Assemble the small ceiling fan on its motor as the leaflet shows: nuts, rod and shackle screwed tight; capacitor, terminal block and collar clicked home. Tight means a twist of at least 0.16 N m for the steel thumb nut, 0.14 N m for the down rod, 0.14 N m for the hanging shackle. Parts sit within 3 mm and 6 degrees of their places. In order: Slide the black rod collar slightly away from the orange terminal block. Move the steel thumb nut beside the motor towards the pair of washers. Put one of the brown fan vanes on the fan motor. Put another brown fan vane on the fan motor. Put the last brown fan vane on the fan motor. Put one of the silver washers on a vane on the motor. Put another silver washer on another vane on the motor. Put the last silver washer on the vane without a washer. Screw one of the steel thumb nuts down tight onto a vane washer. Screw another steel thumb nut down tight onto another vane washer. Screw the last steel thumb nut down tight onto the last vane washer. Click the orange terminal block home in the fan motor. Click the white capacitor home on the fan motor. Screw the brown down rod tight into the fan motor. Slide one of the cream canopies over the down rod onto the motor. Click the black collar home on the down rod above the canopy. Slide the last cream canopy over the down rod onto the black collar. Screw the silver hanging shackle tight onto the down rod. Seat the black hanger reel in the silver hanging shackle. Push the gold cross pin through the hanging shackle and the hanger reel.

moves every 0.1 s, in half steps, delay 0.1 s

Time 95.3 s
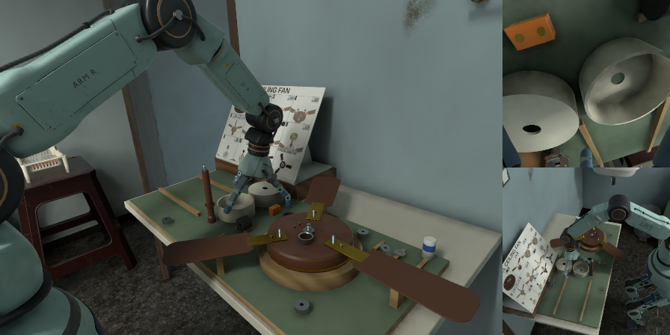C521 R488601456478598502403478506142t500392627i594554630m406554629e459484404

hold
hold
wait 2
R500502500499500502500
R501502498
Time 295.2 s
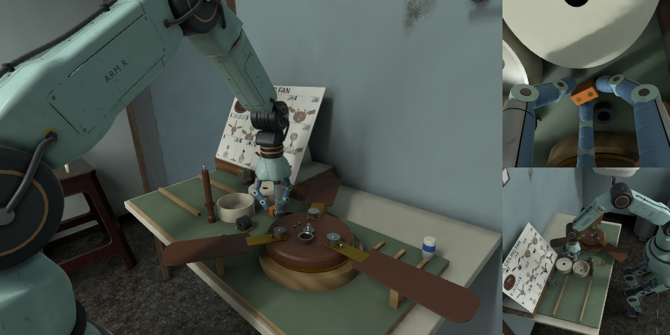C521 R506601446500600501594500466026t500479646i518510646m481511646e472480390

Rt500504500i496498500
Rt500504500i496498500m504498500
Rt500504500i496498500m504498500
Rt500499500i500501500m501499500
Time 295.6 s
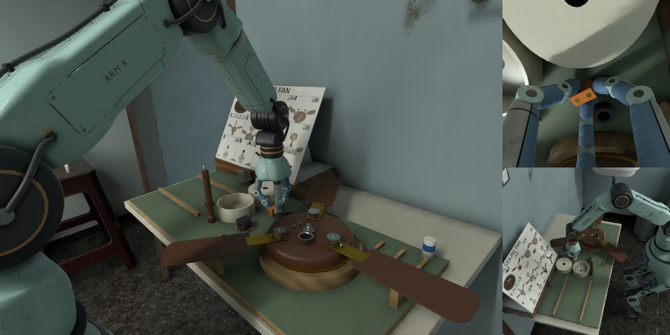C521 R506600446500600501594500466018t500483647i515508647m485509647e472480390

Rt500503499i495498498m504498498
R501496498t500506497i491495495m508495496
R503474493t500510495i488492493m511493493
R506448479i489493494m511494494
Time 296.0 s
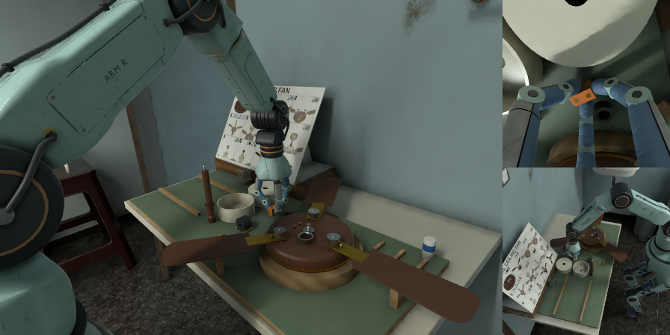C521 R506598445500600501594500466015t500484646i513508646m486508646e471478389

R511436448
R520438418
R525444399t500509496i489493494m511493494
R527450390
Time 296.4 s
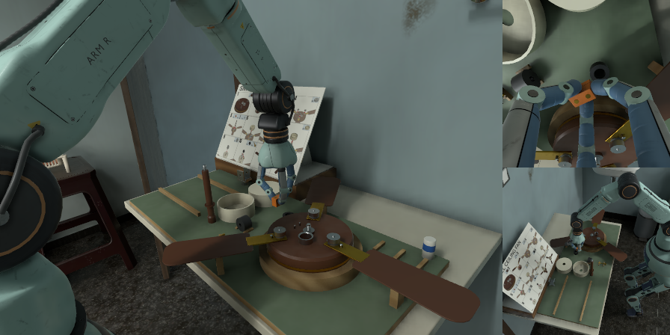C521 R510585430500600501594500466014t500485646i513507646m486508646e470465377

R527462390
R525476399m511492494
R521490417
R517498437
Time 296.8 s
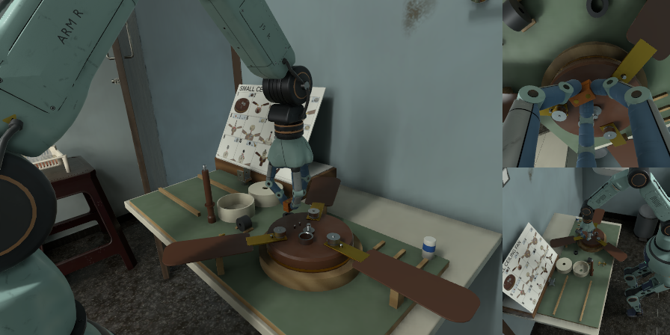C521 R516579406500600501594500466014t500485646i513507646m486508646e469456365

R509502466
hold
hold
R500500500
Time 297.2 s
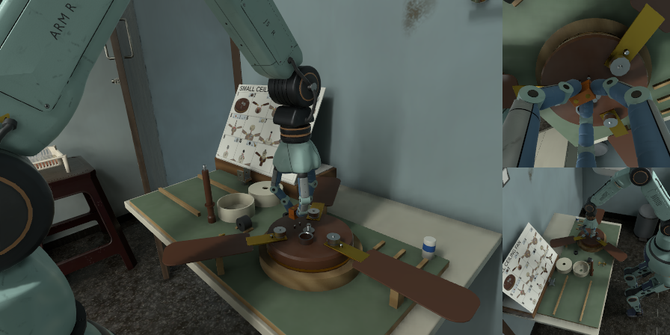C521 R516579404500600501594500466014t500485646i513507646m486508646e469455364

hold
hold
R502514501
R503526503
R502520501
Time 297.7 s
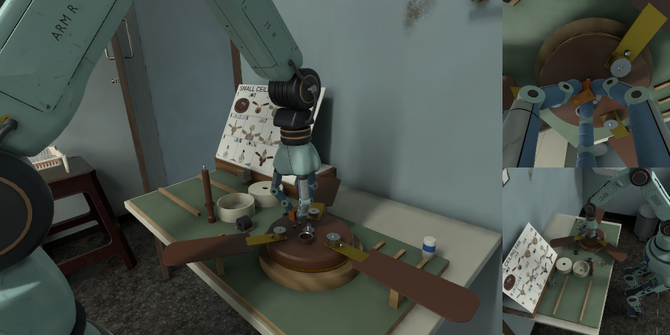C521 R517582404500600500594500466014t500485646i513507646m486508646e471457365

R500508500
hold
hold
hold
R500504500
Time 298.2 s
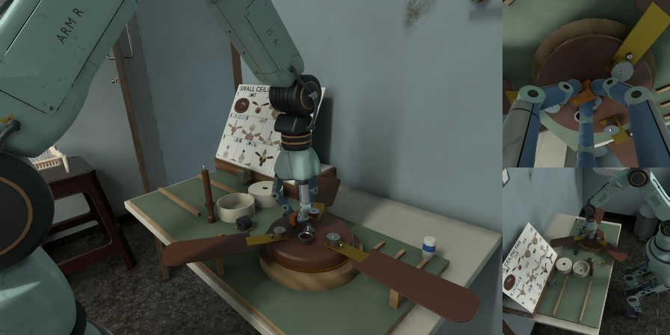C521 R517583404500600500594500466014t500485646i513507646m486508646e471457365

R500508500
R500508500
R500508500
R500510500
